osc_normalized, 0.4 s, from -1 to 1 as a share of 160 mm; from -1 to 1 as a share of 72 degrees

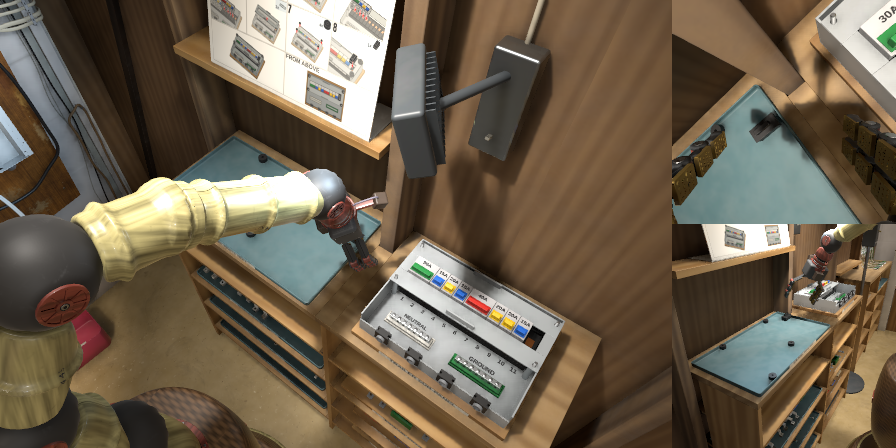R 594 -82 97, 45 0 -89, -61 -73 -30, 125. Base. Camera 65 -386 919, 51 35 -79, 55 -84 -1

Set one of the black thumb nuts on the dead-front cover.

[0.171, 0.360, -0.106, -0.127, -0.036, 0.172, -0.90, 0.000, 0.000, 0.000]
